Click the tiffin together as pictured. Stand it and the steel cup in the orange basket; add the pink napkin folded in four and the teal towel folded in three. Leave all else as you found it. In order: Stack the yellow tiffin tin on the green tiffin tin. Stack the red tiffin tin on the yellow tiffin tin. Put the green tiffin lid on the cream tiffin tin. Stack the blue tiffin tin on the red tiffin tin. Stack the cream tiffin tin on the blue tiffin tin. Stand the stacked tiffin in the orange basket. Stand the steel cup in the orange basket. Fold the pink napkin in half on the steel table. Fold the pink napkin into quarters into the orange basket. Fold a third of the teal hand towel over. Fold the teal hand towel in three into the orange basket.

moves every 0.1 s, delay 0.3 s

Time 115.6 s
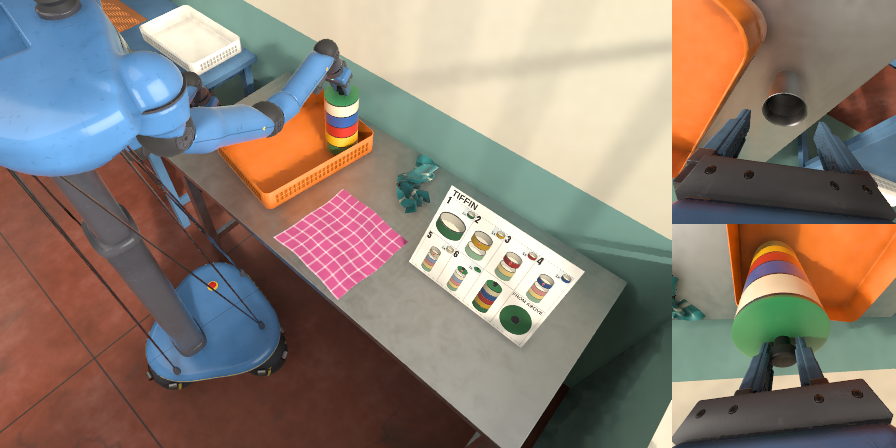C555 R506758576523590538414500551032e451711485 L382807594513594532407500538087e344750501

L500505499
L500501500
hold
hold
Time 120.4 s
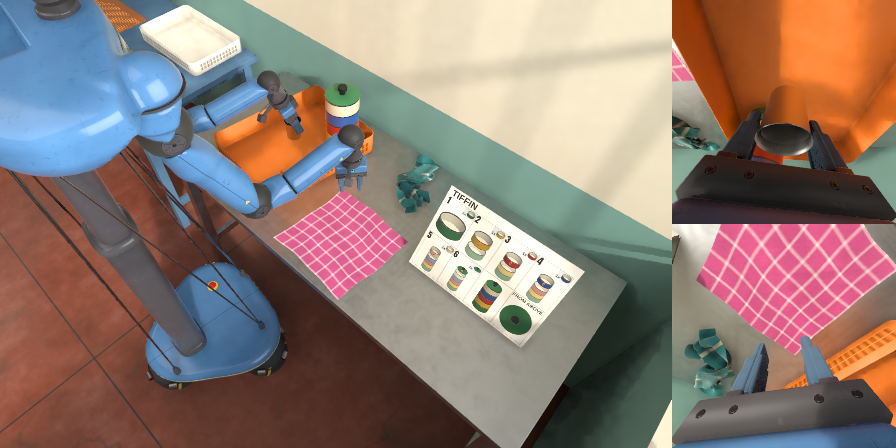C555 R510787481501600503401501488045e442744438 L469786559530594516455499589062e380742519

L518499493500505499500
L505499498
hold
hold
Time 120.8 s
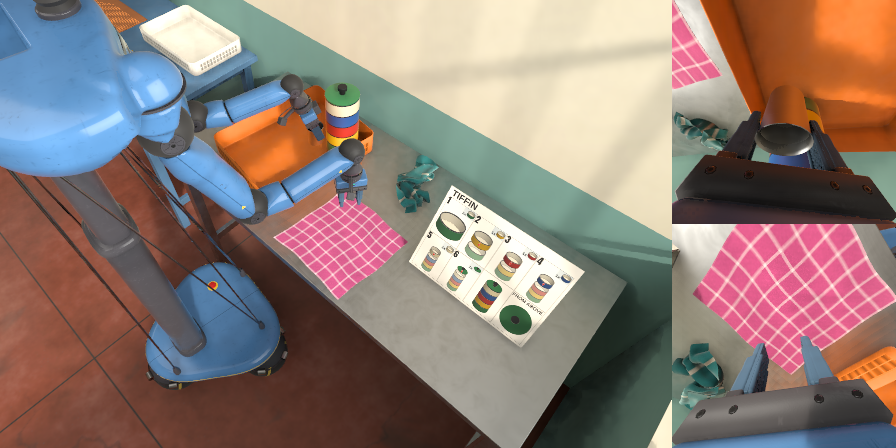C555 R510791476500600500401500483045e441744437 L486786552532594511468499595062e391737520

hold
hold
L500513501
L500527501
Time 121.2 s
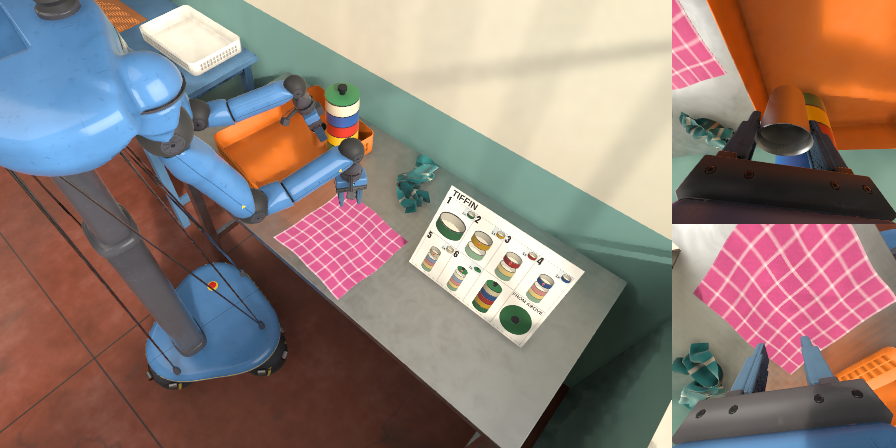C555 R510791476500600500401500483045e441744437 L486785552533594511469500595062e391737520

L499534501
L499535501
L500535500499500500500
L500533500
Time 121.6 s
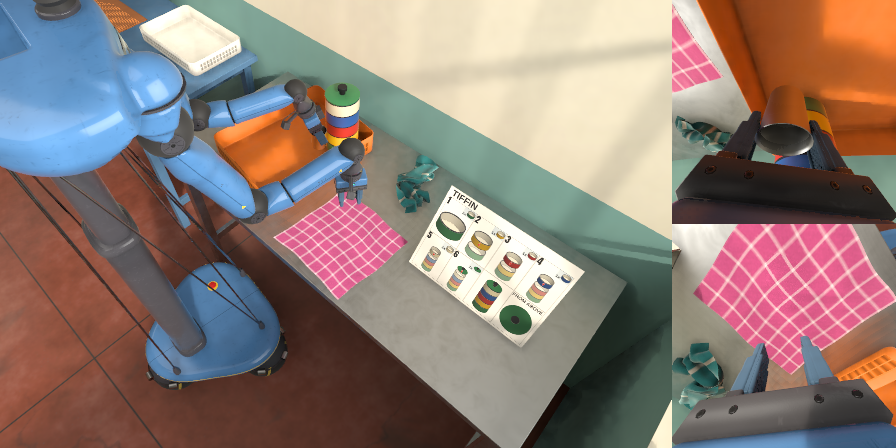C555 R510791476500600500401500483045e441744437 L486792552532594511469499595062e391737520

L500525500
L500517500
L500512500
L499509500
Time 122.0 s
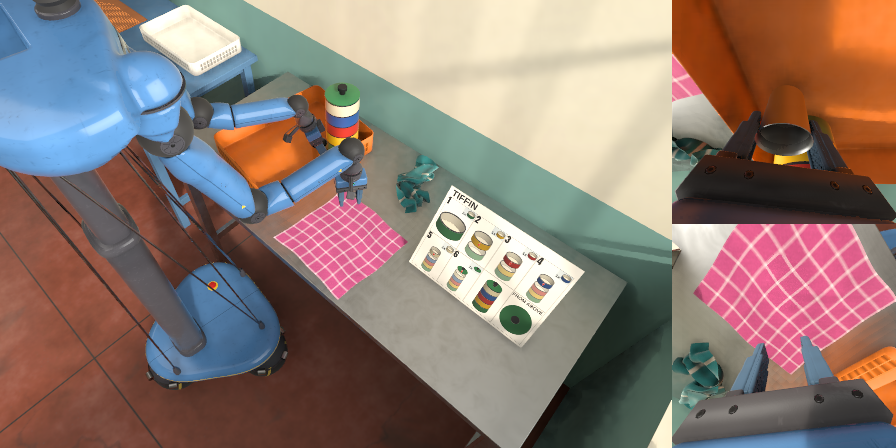C555 R510791476500600500401500483045e441744437 L486809552532594510469500595062e394735521

L499505500
hold
hold
R489503510500492500500 L500500499500500500517
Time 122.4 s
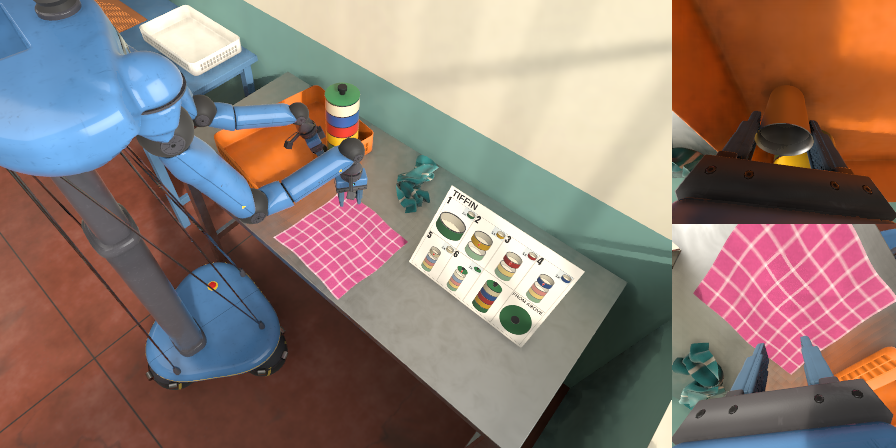C555 R510791476500600500401500483045e441744437 L486814552532594510469500595062e395734522

R477506522500484500500
R469508531500478500500
R464509535500475500500
R463510537500474500500 L499500500
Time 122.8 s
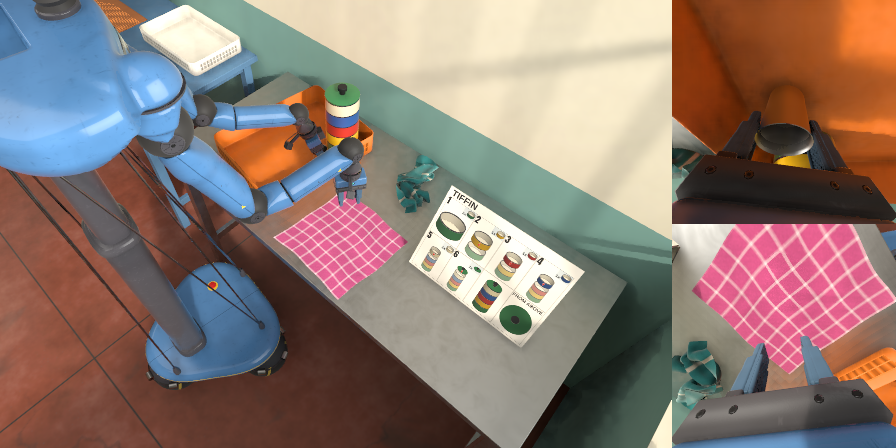C555 R507792479500600500403500475045e439745438 L486814552532594511469500595062e395734522

R464510536500474500500
R468509531500477500500 L500498500
R475507525501481500500 L500494500
R486503514501489501500 L500483500
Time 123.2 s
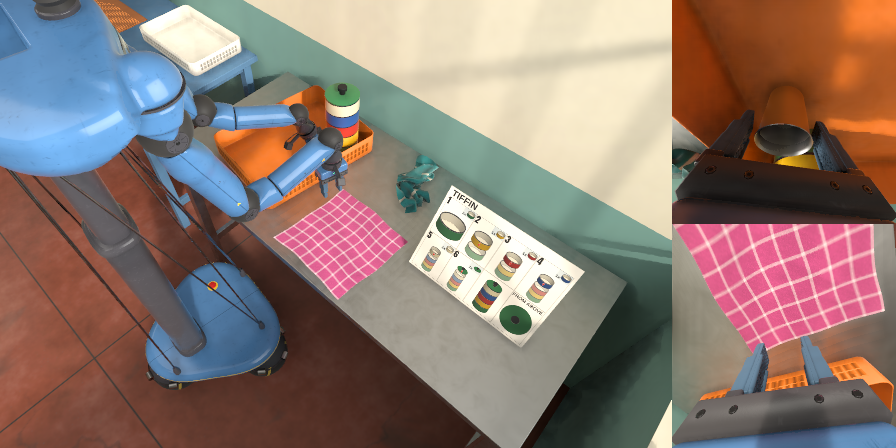C555 R491796495500600500420500441045e433746441 L486814552532594510469500595079e395734522

R495500504 L500472499
L499464499
L495464499500501500489
L478476498500511504500
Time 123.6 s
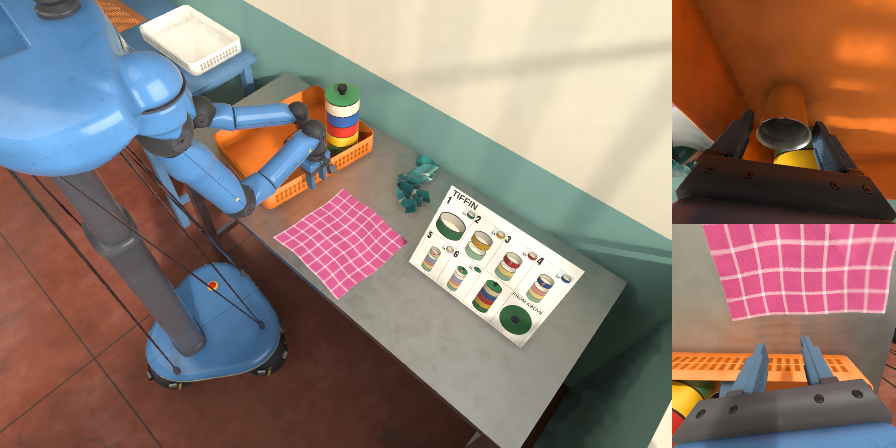C555 R482798504500600500435500424045e431746443 L486809552532594510469500595079e393736521

R500500500 L460490495500523508479
L451499494500528510500
L447503495499529510475
L446504495500529510500
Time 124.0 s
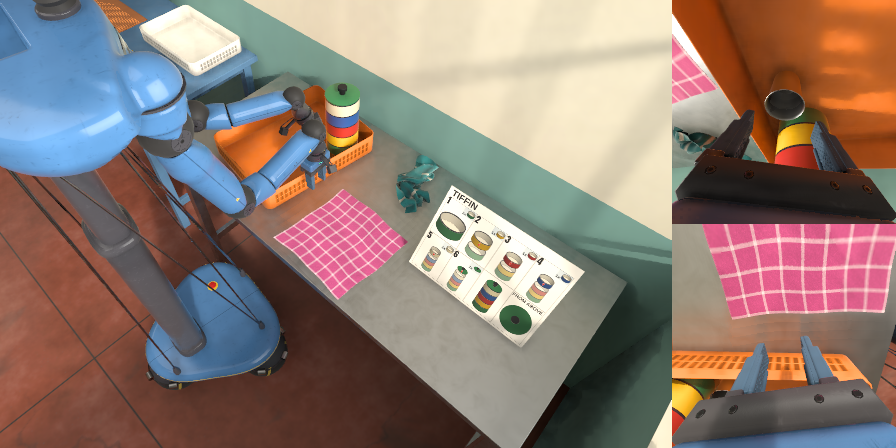C555 R482798504500600500435500424045e431746443 L479797551530595507480499598079e385740520

L446503495502529510496
L446503495504529510500
L448503496504528510500
L454503497503525509500
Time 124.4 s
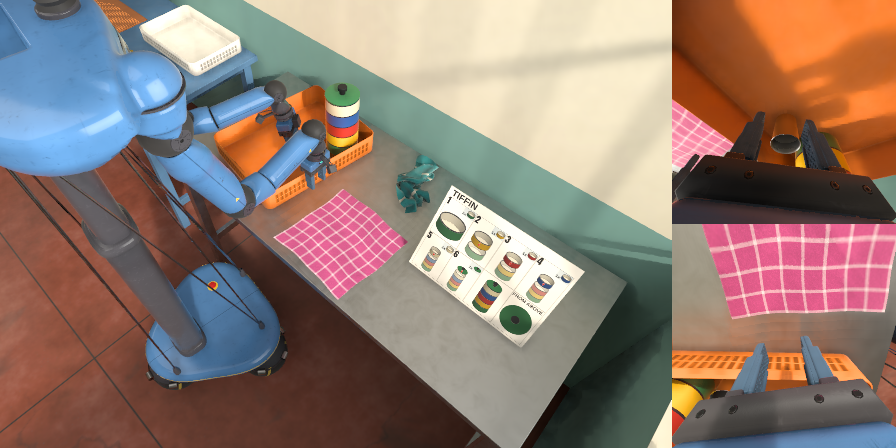C555 R482798504500600500435500424045e431746443 L456797549517599497524499597047e372746517

L464503498503520507500
L480502499502511504500
L493501500501504502497
L499500500500501501500
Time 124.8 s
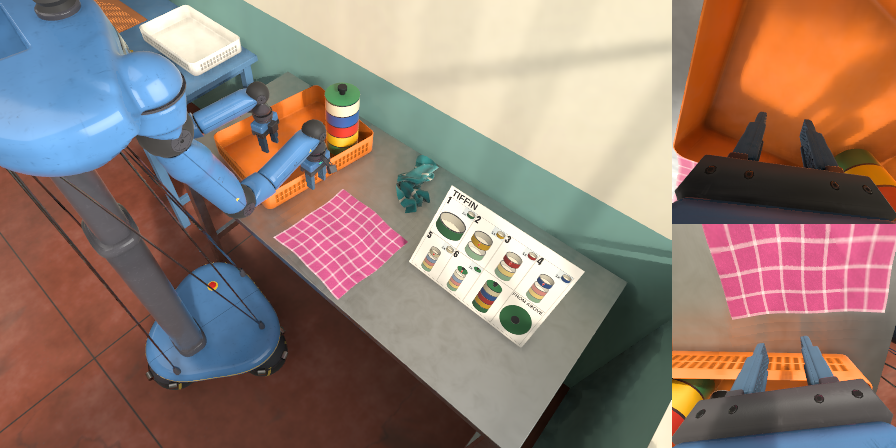C555 R482798504500600500435500424045e431746443 L435798547503600499560499580047e361749513

hold
hold
L500500500
hold
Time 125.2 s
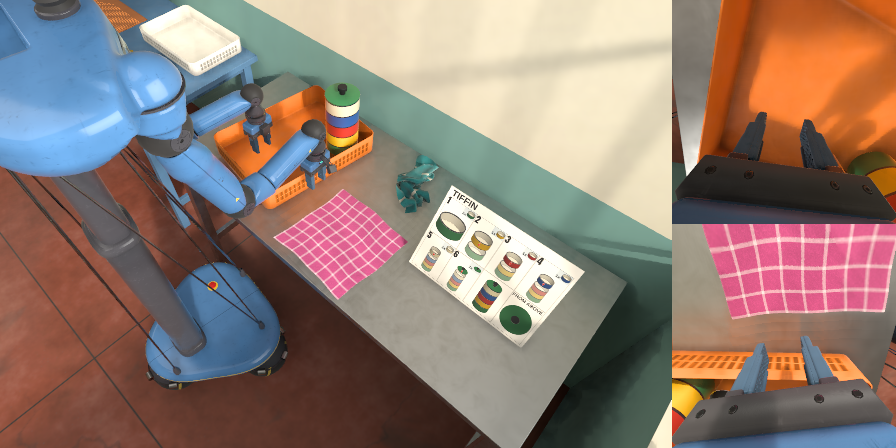C555 R482798504500600500435500424045e431746443 L432798547500600500565500576044e360749512

hold
B500498499
B500490497
B500480495
R502500497500500500500 B501470492
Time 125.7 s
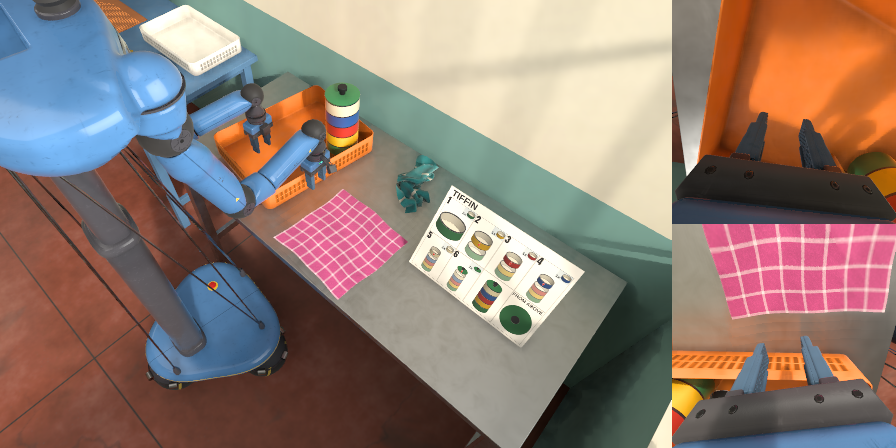C555 R482798504500600500435500424045e431746442 L432798547500600500565500576044e361749512

R503500496 B501461489
B500454487
B500449486
B501446485
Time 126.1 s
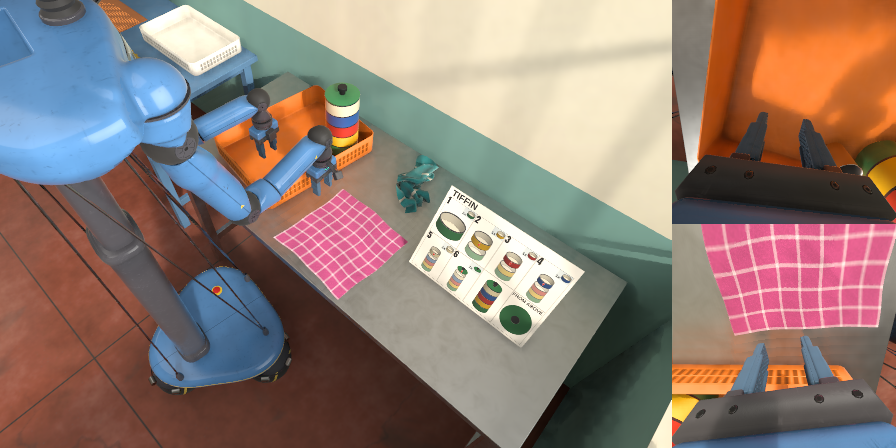C555 R489798494500600499434500425045e436746436 L440799539501600500566500575044e366749506

B501445485
B500446485
B500449486
B501454487
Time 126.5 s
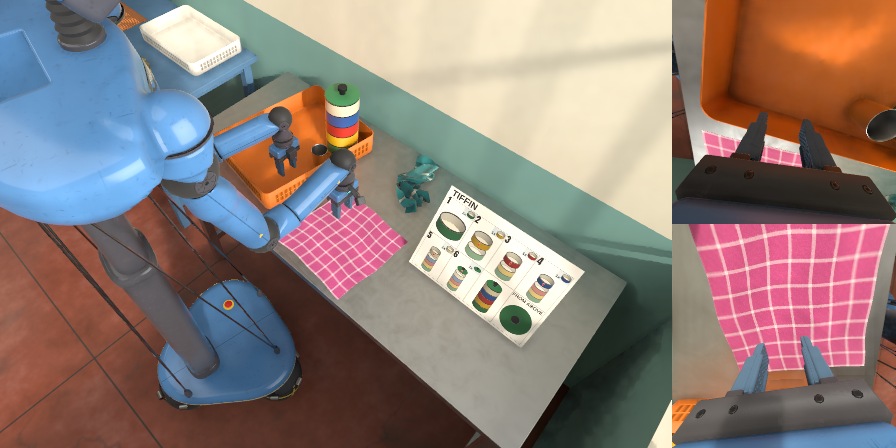C555 R506798470500600500430500428045e450746415 L459798516500600500570500572044e383749488

B501461489
B500468491
B500478494
B500489496
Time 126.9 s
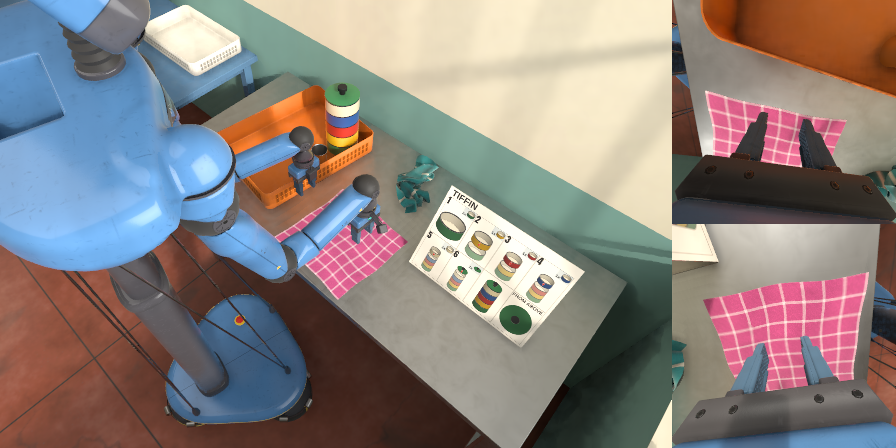C555 R522798444500600500427500432045e464746390 L477798492500600500573500569044e401749466

hold
hold
hold
hold
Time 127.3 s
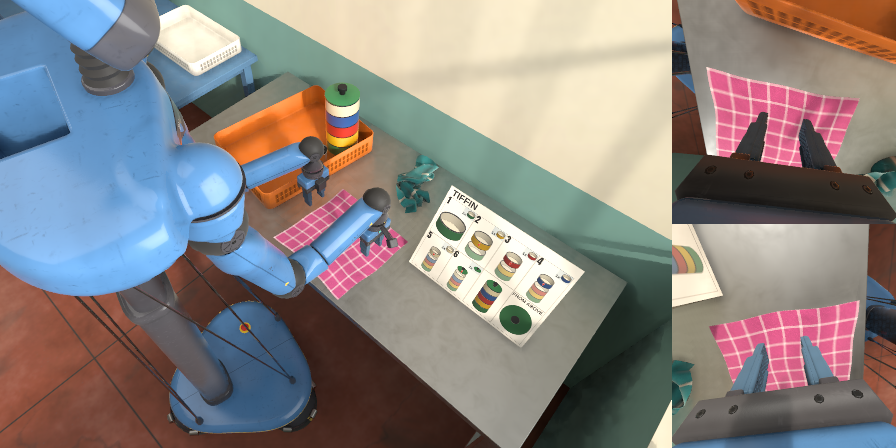C555 R526798437500600500426500433045e467746383 L481798486500600500574500568044e405749461

hold
hold
hold
hold
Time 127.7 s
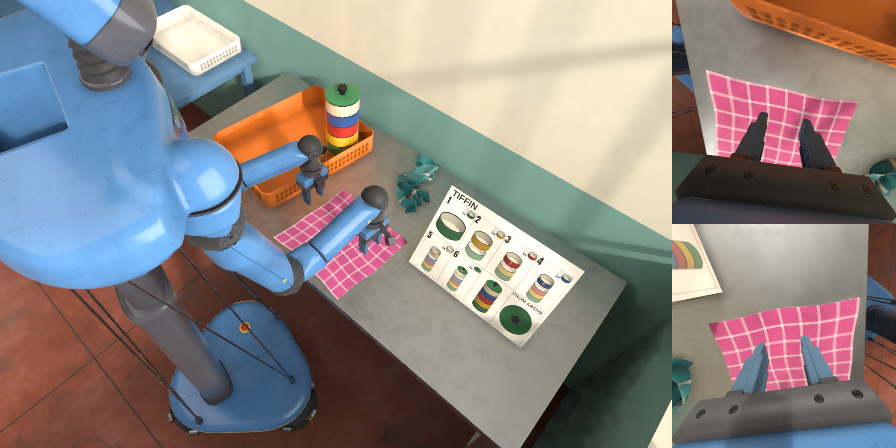C555 R525798438500600500426500432045e467746384 L480798487500600500574500568044e405749461

hold
hold
R500511501 L500511501
R500524501 L500524501
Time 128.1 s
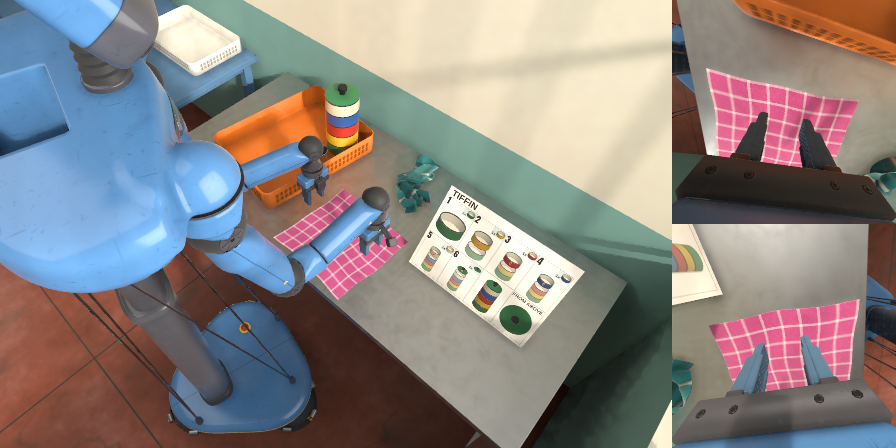C555 R525798438500600500426500432045e467746384 L481798487500600500574500568044e405749461

R500535502 L500534502
R501540503 L501539504
R500538503 L500537504
R500532502 L500531502
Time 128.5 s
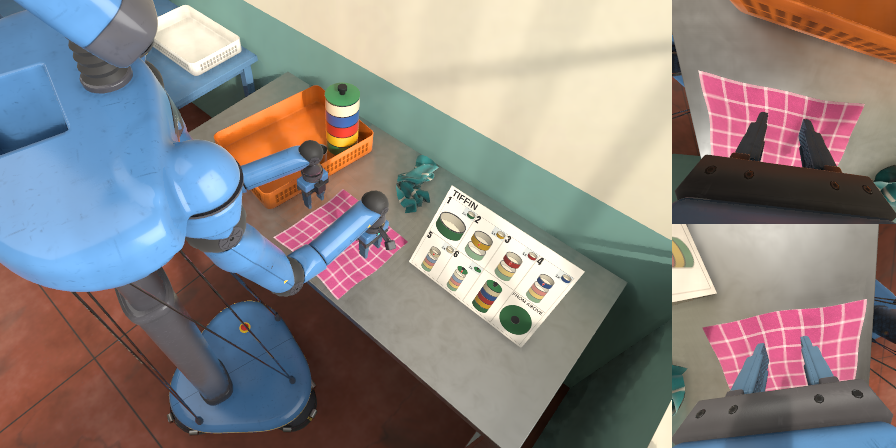C555 R525808439500600500426500432045e468745384 L481808488500600500574500568044e405749461

R500523500 L500523500
R499516499 L500516499
R500508500 L499508499
R500501500
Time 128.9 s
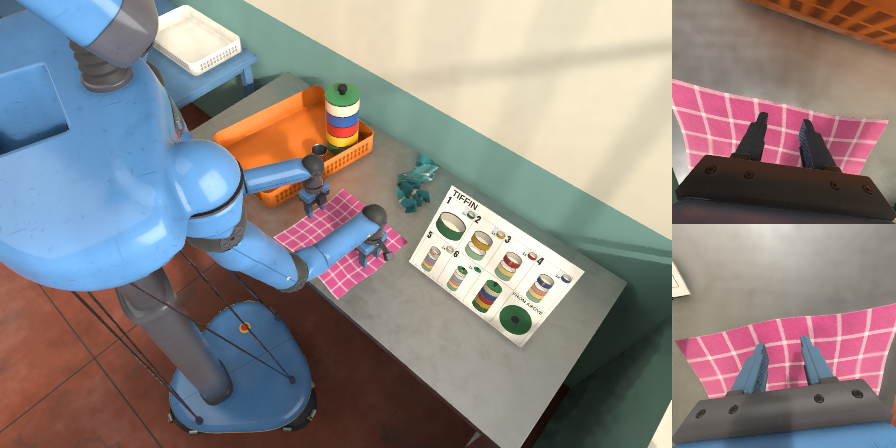C555 R526821439500600500426499432045e469745386 L481821489500600500574500568044e407749462

hold
L500500500
hold
R500501500 L500501500
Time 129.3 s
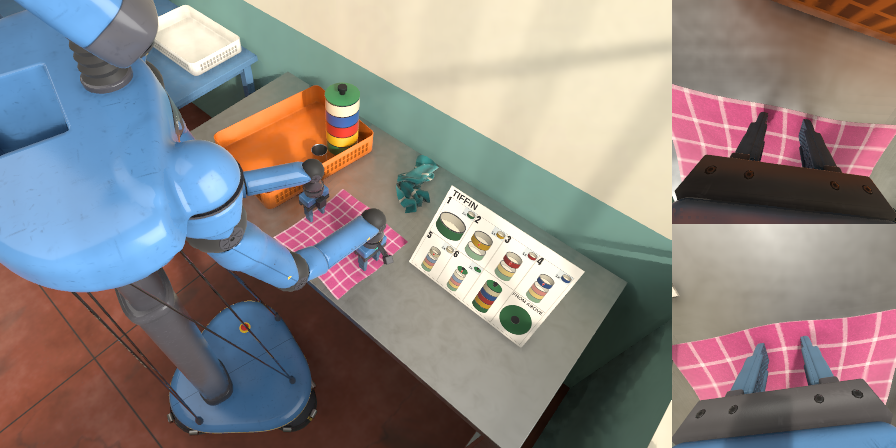C555 R526824439500600500426500432045e470744386 L481824488500600500574500568044e407748462

R500503500 L500502500
R500503500 L500502500
R500503500 L500502500
R499504500 L500503500
R500504500500500500490 L500503500500500500490
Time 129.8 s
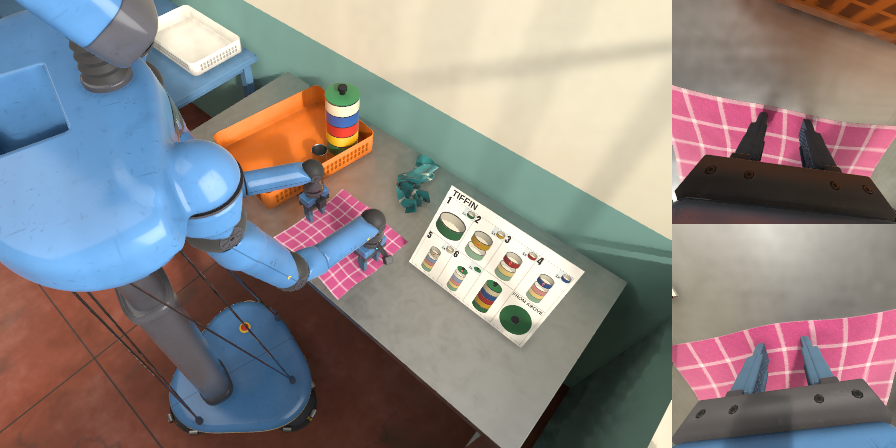C555 R526825439500600500426500432045e470744387 L481825488500600500574500568044e407748462

R500504499500500500490 L500503501500500500490
R500503499500500500490 L499503501500500500490
L500503500
R500504500500500500490
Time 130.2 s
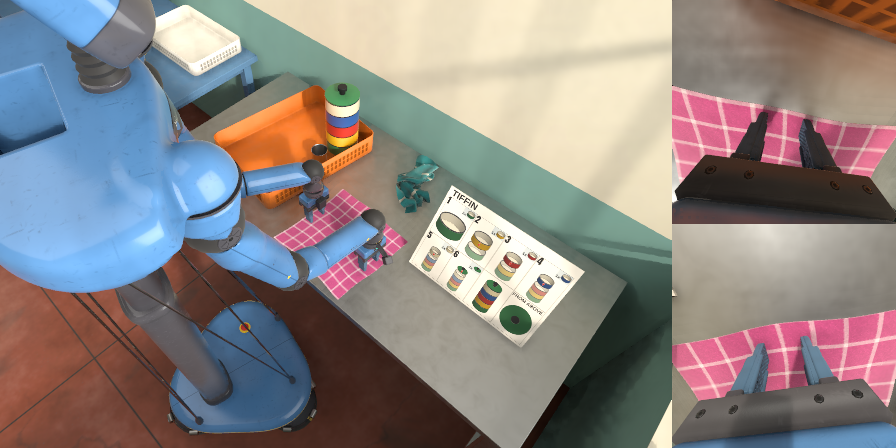C555 R526825439500600500426500432045e470744387 L481825488500600500574500568044e408748462

R499504500500500500490 L500502500500500500490
R499503500500500500490 L500502500500500500490
R500503500500500500490 L500503500500500500490
L500503500500500500490
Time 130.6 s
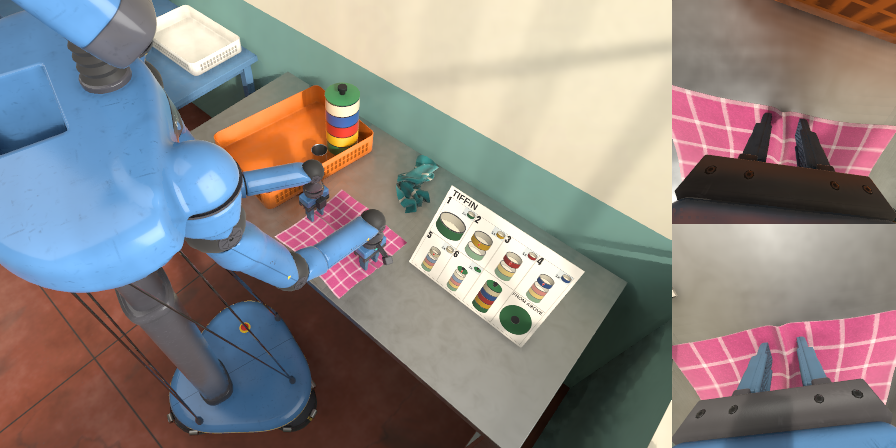C555 R526825439500600500426500432036e470744387 L481825488500600500574500568028e408748462

R500504500500500500490 L500503500500500500493
R500503500500500500490 L500503500499500500493
R500503499500500500492 L500503500499500500493
R500503499500500501492
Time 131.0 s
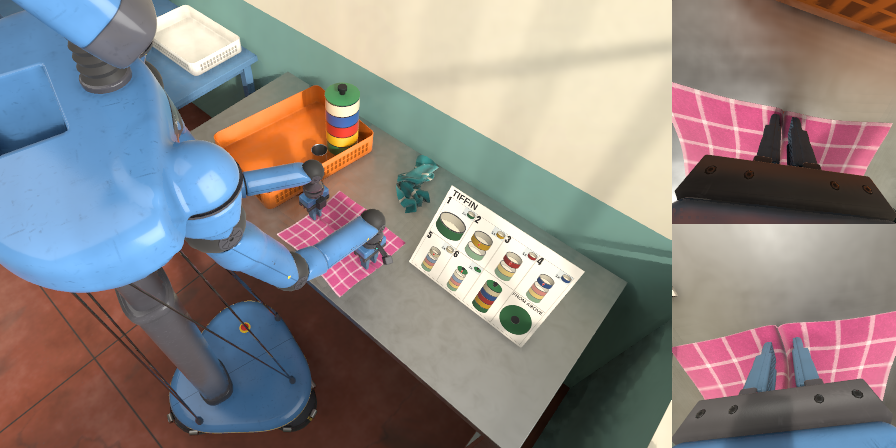C555 R526825439501600500426500432019e470744387 L481825488500600500574500568015e408748462

R499503499500500501492
L500503500500500500495
hold
R500503500500500500495
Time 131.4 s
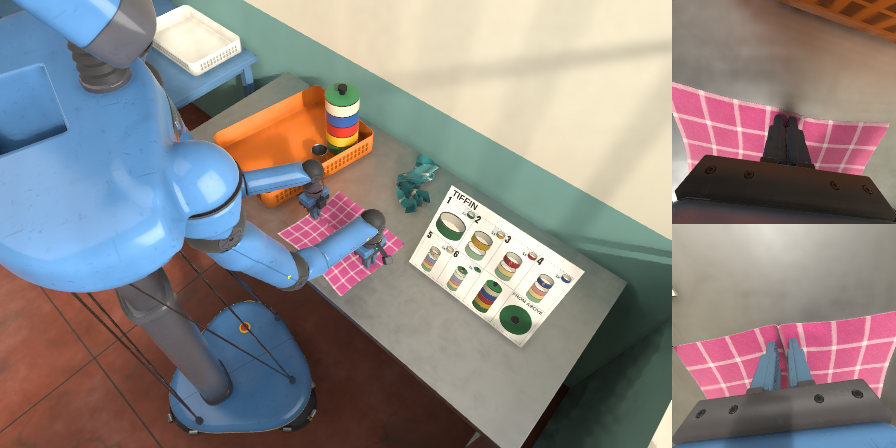C555 R526825439500600500426500432016e470744387 L481825488500600500574500568006e408748462

hold
hold
hold
hold
hold
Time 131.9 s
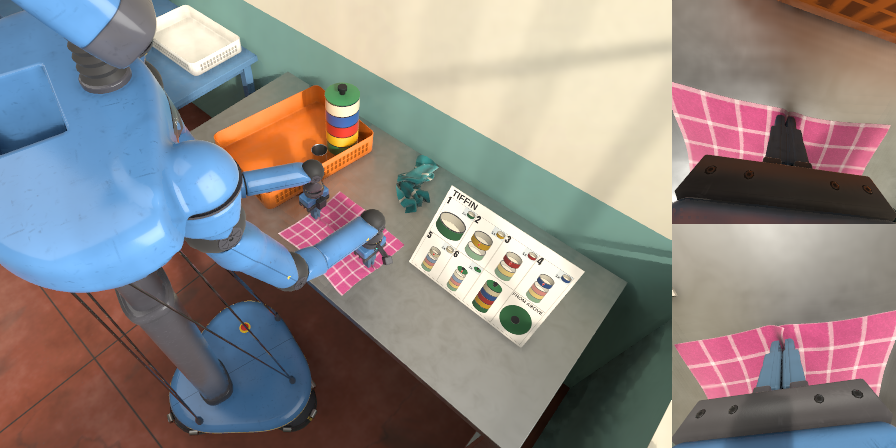C555 R525825439500600500426500432006e470744387 L481825488500600500574500568002e408748462

R500492499 L500491500
R501480499 L500479500
R502471500 L501471501500501501500
R503468501 L502468503
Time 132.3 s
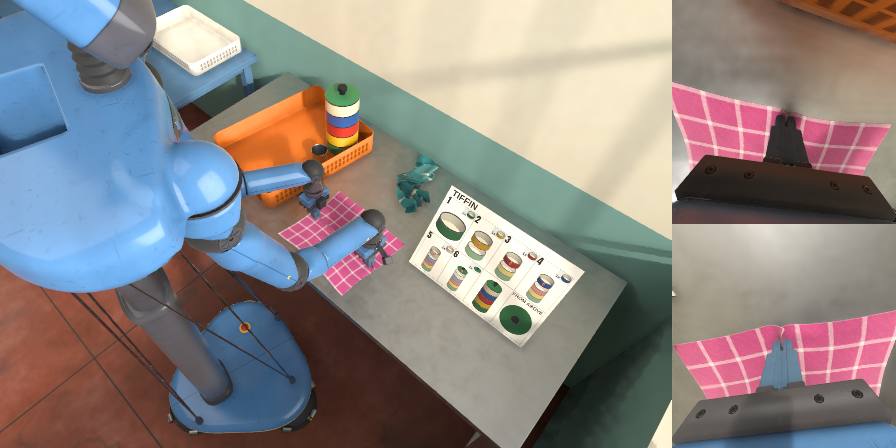C555 R525825439500600500426500432002e469745386 L481825488500600500574500568002e407749462

R508465506500501499500 L507465507501500499500
R513463511501501498500 L511463512502500498500
R515463513502500498500 L514463515502500498500
R517462513502500498500 L516462515502500498500
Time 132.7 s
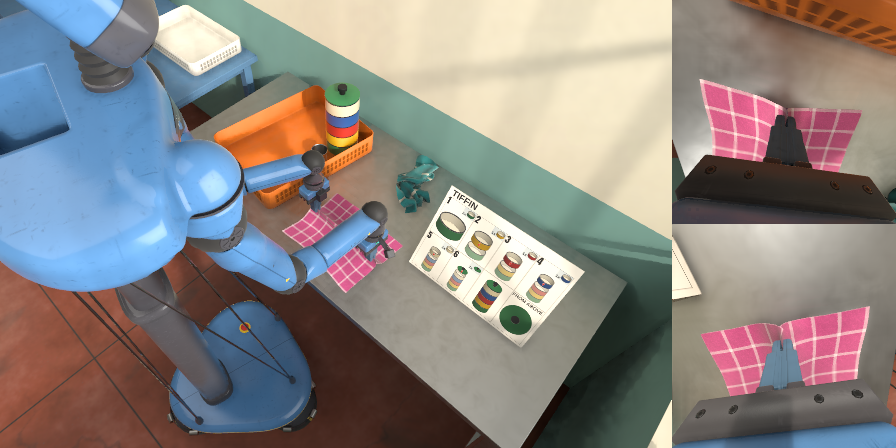C555 R526814440500600500426500432002e468745385 L481814489500600500574500567002e406749462

R517462513502500498500 L515462515503500499500
R515465511502500497500 L513466514503500498500
R506483502504500494500 L503483505505500495500
R495501493507500492500 L492501495508500492500
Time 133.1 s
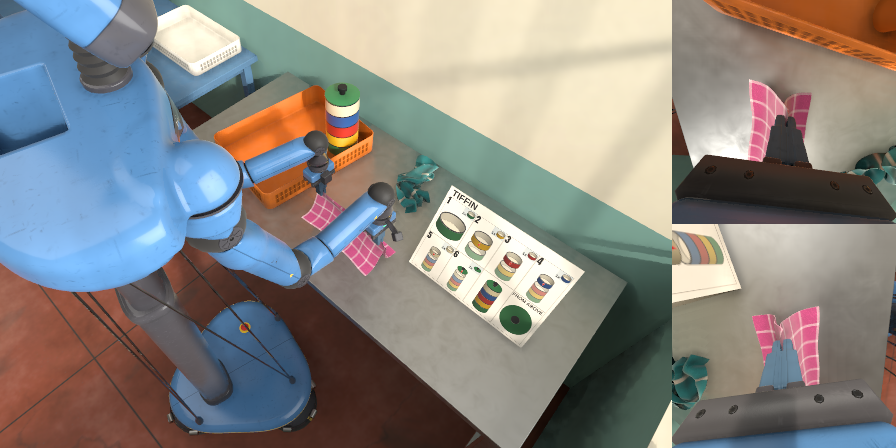C555 R533795446504600504426505433002e474742390 L488795495504600503574495567002e413747465

R486514486508500491500 L484514487509500491500
R483520483508500490500 L481520484509500491500
R481523481508500491500 L479523483508500492500
R481524481507501492500 L479524483507500492500
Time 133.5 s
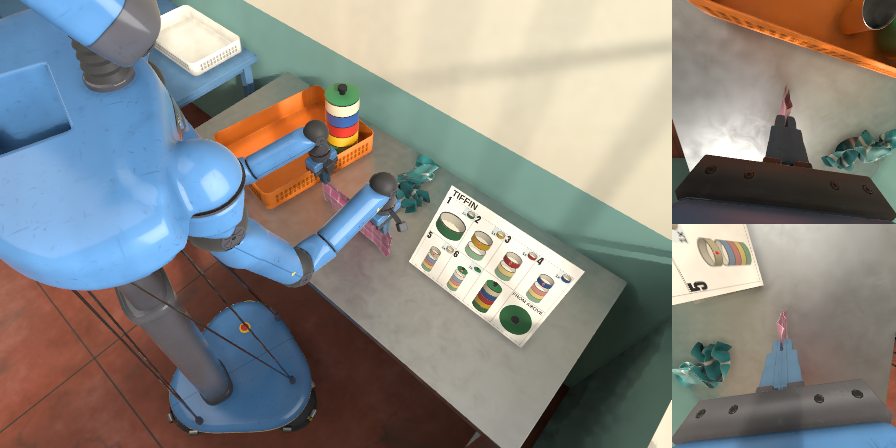C555 R534790446512598512427517434002e467746383 L489790496513598512573482566002e405749461

R482524481506501492500 L480525483507500492500
R482524482507500491500 L480524483507500492500
R481523481507500491500 L479523483507500492500
R480523480507500492500 L478523482508500493500
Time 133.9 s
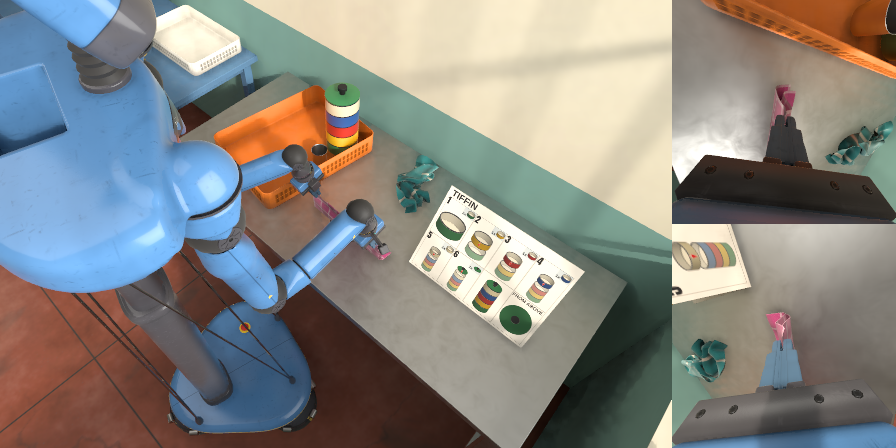C555 R527798440523595522430532437002e455749372 L481798489524595521570468563002e391750456

R480523481507500492500 L478524482508500493500
R481523481507500492500 L479524483507500492500
R483521483506500492500 L481522485506500493500
R485519485505501493500 L482520486505500494500
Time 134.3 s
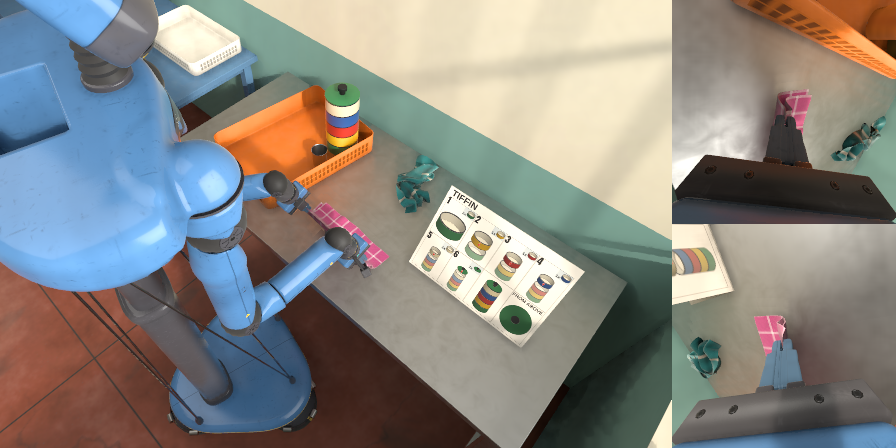C555 R517810431535588533435548441002e437749356 L472809481536587533565451558002e370748455

R487518487505501494500 L485518488505500495500
R490515489505500495500 L488515491505500495500
R494509493 L492509495
hold
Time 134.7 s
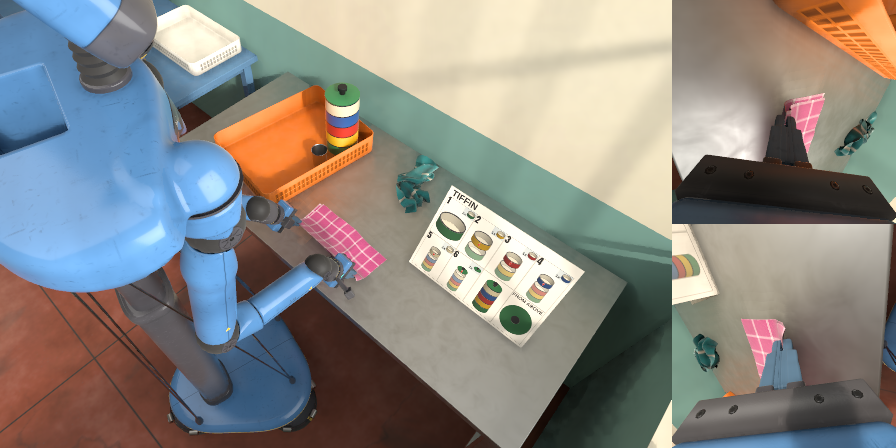C555 R510818424544580540440560446002e429747347 L465818474545580540559440554002e363746460

R500501498500500499500
hold
hold
hold
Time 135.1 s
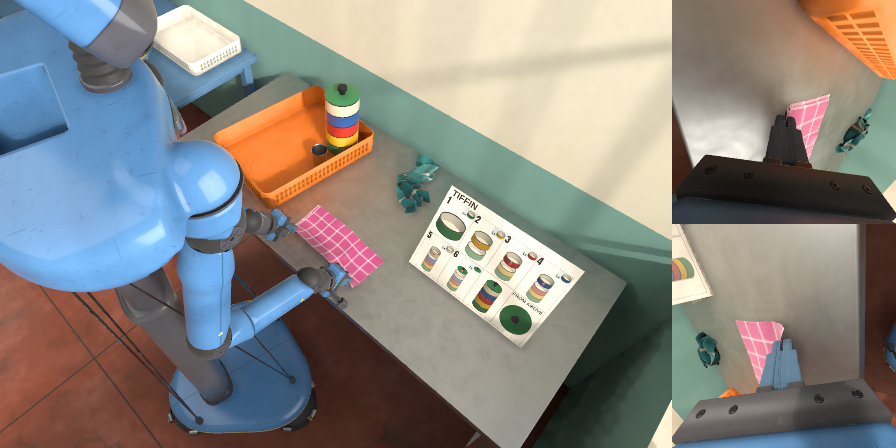C555 R508821422547577543443564449002e427746345 L463820472548577543557436552002e362746462

R500500499499500499528 L497501500500500500528
hold
R500500498
hold
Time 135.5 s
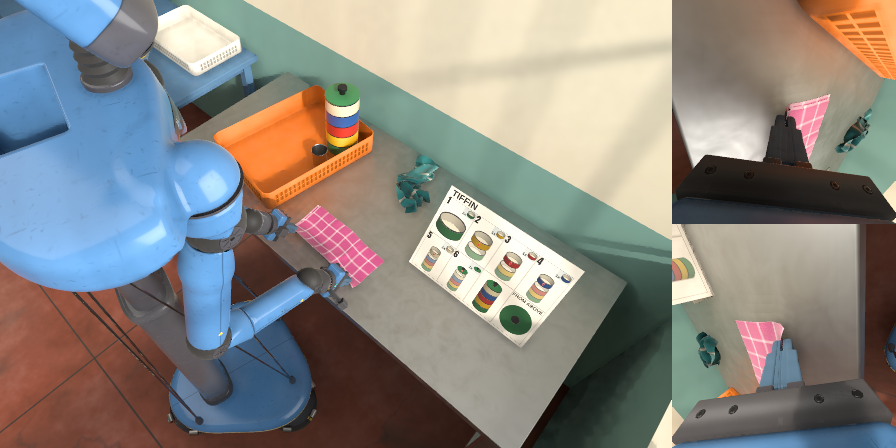C555 R508821422547577543443564448002e427746345 L463820472548577543557436552002e362746462

hold
R498499499 L498499499
R495492496 L494491495
R492484493 L491482492
